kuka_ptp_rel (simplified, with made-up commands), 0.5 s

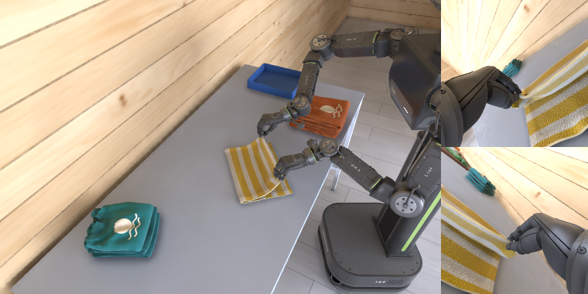R joints 73 38 -111 101 -10 -53 106, 588 -95 89, 47 10 -88, 86 19 48, 0, tips 14 32 105, 19 43 106, 3 41 106, -11 38 102, -23 40 92. L joints 10 16 -35 110 -33 -67 56, 538 127 87, 47 10 -88, -85 -20 -48, 0, tips 10 -39 101, 18 -46 106, 3 -49 106, -11 -40 103, -23 -40 92. Torso joints 764. Base. Camera 684 932 981, 6 -73 -68, -100 -3 -5

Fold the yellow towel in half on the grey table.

R: PTP_REL {A1 -2.93, A2 -0.08, A3 -1.26, A4 -0.56, A5 -5.43, A6 -1.51, A7 3.42}
L: PTP_REL {A1 -2.93, A2 -0.11, A3 -1.02, A4 -1.36, A5 -4.64, A6 2.54, A7 3.65}
